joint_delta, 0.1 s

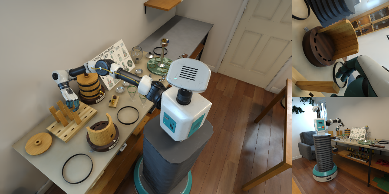R joints -54 115 44 4 96 9, 422 -544 989, 39 21 -90, -34 94 7, 34, tips 15 22 125, 24 71 126, 6 71 125, -10 40 66, -22 39 60. Torso joints 307. Base. Camera 491 276 1857, -44 -51 -74, -78 63 3

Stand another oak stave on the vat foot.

R466504498523489480501t500500500i499500499l500500499 B500500500
